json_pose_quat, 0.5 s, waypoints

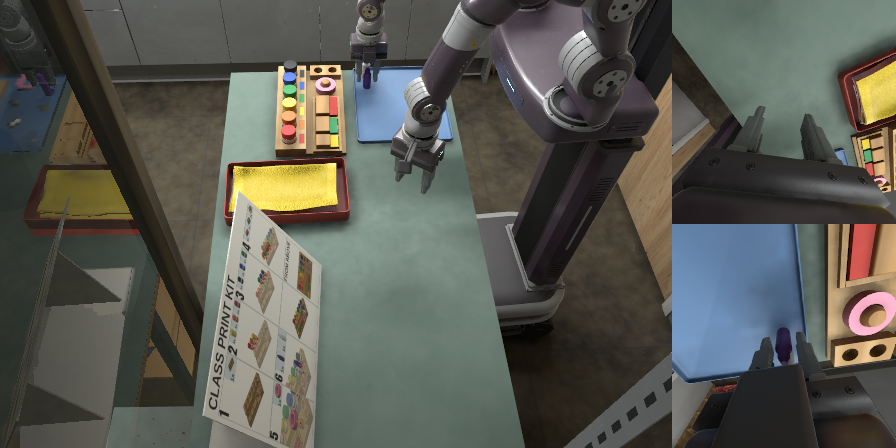R 407 -265 44, 0 0 -100, 100 -7 0, 34. L 379 222 170, -1 0 -100, 78 -63 -1, 50. Base. Camera 620 1000 1120, -6 -58 -81, -99 10 0
{"right": {"position": [0.407, -0.265, 0.044], "rotation": [0.000, 0.732, 0.681, 0.003], "gripper": 0.034}, "left": {"position": [0.379, 0.222, 0.170], "rotation": [0.003, -0.903, -0.429, 0.004], "gripper": 0.050}, "base": [0.000, 0.000, 0.000]}

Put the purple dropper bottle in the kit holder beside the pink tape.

{"right": {"position": [0.406, -0.265, 0.044], "rotation": [0.001, 0.729, 0.684, 0.004], "gripper": 0.025}, "left": {"rotation": [0.003, -0.905, -0.425, 0.003]}, "base": [0.001, 0.000, 0.000]}
